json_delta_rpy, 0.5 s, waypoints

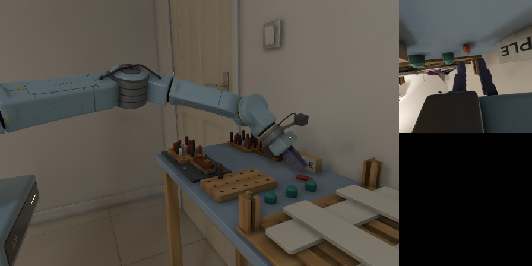R 808 -96 39, 38 -61 -70, 85 53 0, 20. Base. Camera 341 -554 278, 38 90 -23, 92 -40 -4

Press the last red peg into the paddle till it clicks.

{"arm": {"position": {"x": -1.8, "y": 0.8, "z": -4.0}, "rotation": {"roll": 0.0, "pitch": 0.1, "yaw": 0.0}}, "base": {"forward": 0.0, "left": -0.4, "turn_left": 0.0}}
